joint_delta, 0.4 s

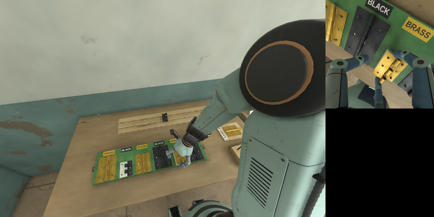R joints -1 13 142 46 23 48, 284 73 909, 1 28 -96, -1 -96 -28, 72, tips 0 -37 145, 43 19 146, -43 20 146. Torso joints 285. Base. Head -12 46. Camera 51 194 1538, 68 -14 -72, -20 -98 0

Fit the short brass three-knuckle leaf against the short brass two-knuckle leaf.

R498505495497501506485t500500500i486498498m514497498 B500500500 E500500
